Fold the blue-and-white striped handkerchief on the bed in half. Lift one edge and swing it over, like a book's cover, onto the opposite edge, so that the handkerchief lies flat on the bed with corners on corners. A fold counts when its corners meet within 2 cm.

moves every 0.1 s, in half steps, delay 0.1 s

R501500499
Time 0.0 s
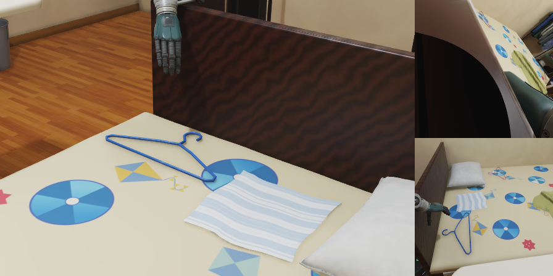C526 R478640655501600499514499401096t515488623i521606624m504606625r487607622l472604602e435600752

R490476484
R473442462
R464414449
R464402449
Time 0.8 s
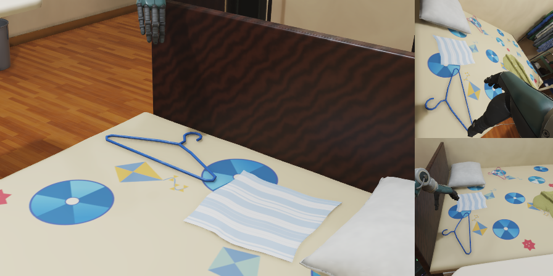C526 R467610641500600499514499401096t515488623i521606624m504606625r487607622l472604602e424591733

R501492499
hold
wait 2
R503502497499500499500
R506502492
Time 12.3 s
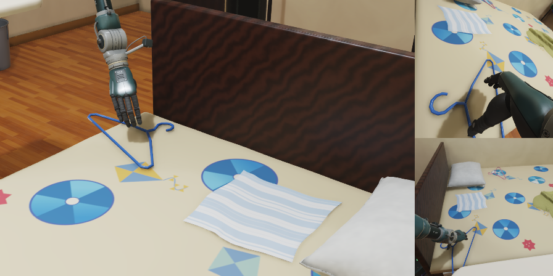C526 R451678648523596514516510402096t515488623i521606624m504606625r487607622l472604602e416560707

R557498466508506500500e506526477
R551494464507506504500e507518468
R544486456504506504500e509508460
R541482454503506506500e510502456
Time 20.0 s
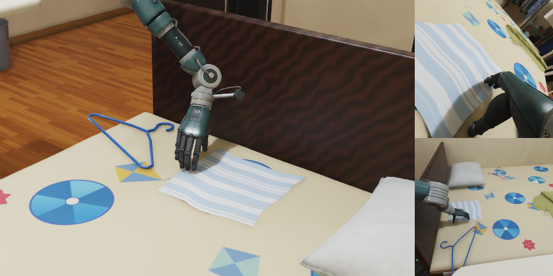C526 R498691605499600498470498405096t515487623i521606624m504606625r487607622l472604602e451586657

R522504453e537506478
R513512473e527506485
R504512490
R500508500
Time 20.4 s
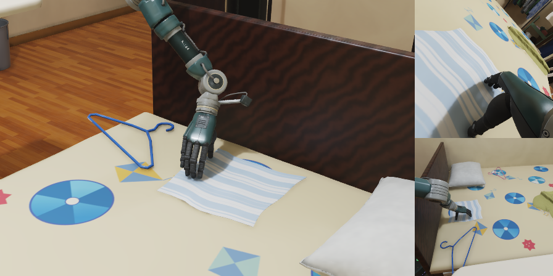C526 R501692597499600499470498405096t515487623i521606624m504606625r487607622l472604602e458586653

R496504510
R490502518
R480502534
R471502545t499500500
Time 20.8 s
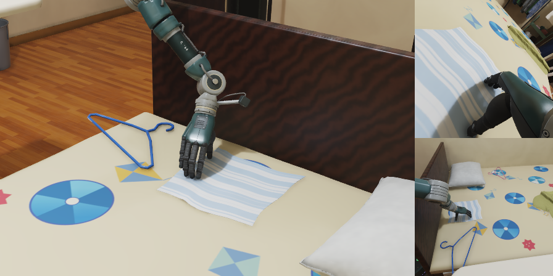C526 R500693599500600498470498405096t516488623i521606624m504606625r487607622l472604602e457587654

R469502551
R469502551e469494522
R469502551
R471500548
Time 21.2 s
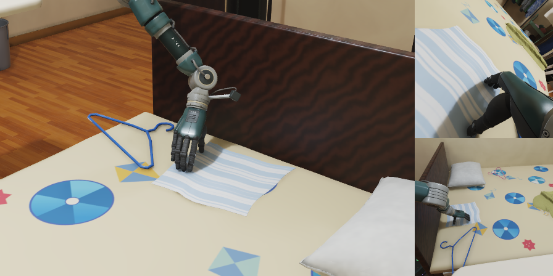C526 R494693608500600498470498405096t516488623i521606624m504606625r487607622l472604602e450586658

R483484531500498500500t498500500
R493468513500494500500t499507502i500498501m500497500r500497500l500498501
R499462501497484500500t500513501i500492501m500491500r500492500l500494503
R499472501497472500500t500511501i500489501m500487500r500488500l500492504
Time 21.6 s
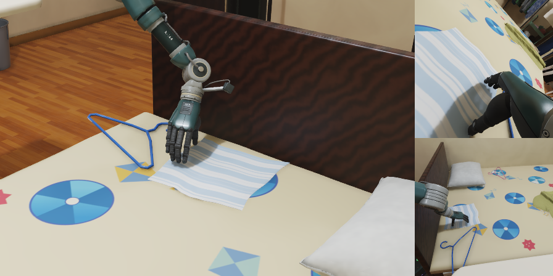C526 R491689613500600498473498404096t515492624i521604625m504604625r488604622l472603603e444583662

R497478500497466500500t500510499i500488500m500487500r500488500e479472510
R496482499499466499500t500510500i500489500m500488500r500488500l501495502
R497482497499466499500t500512500i500489500m500488500r500488500l501493503
R496484499499466499500t500513500i500488500m500488500r500488500l500488503
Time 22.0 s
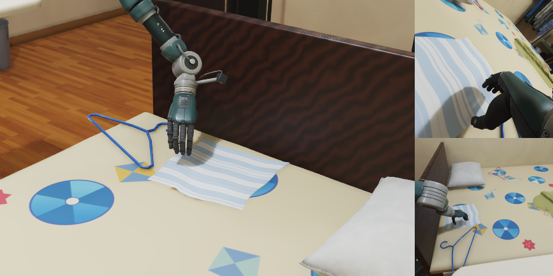C526 R490684613501600497497497400066t515507624i521588625m504587625r488588622l472594607e439578665

R496486499497466500500t500511500i500489500m500488500r500488500l500485502e476494527
R494486497497468500500t500510500i500488500m500488500r500488500l500488500
R492488497497468500500t500508500i500495500m500495500r500495500l500491499
R493488496499466499500t500502500i500495500m500496500r500495500l500497500
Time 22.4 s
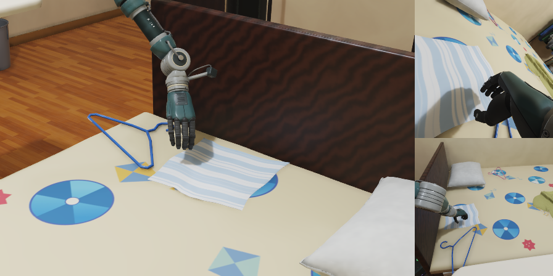C526 R489682612502600495521495402036t515521625i521573626m504571625r488573622l473577609e435575669

R494490497499466499500t500502500i500497500l500496500
R494490494499466499500t500504499i500495499
R494492494499466499500t500502500i500499500l500499500
R494494494496468499500l500499500
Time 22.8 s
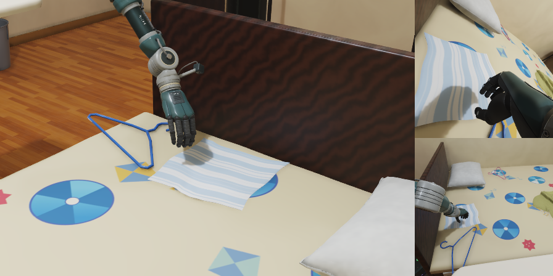C526 R487680610505600495547493412028t515525624i521568625m504569625r488570622l472573609e432572671

R494500497496468499500
R497506500499466499500
R499510501499466499500
R501510501497466500500
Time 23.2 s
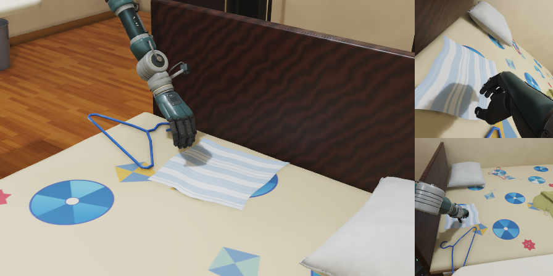C526 R486680610507600494565491425030t515524624i521569626m504569625r488570622l472572609e432573673

R500510503497468500500
R500508500499470499500e504526507
R500504503499480499500
R500500503
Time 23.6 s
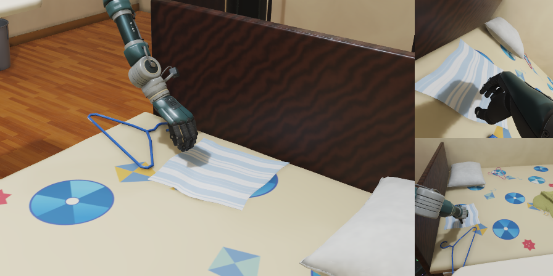C526 R486683610509599494581489442030t515524624i521569626m504569625r488570622l472572609e433579674

hold
hold
R507522504501488501500
R513542510501478501500
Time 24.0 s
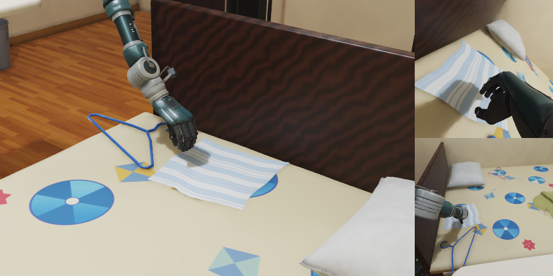C526 R486683610509599494582489443030t515524624i521569626m504569625r488570622l472572609e432579674

R511542509501482501500
R504528504
R501518501
R500512500
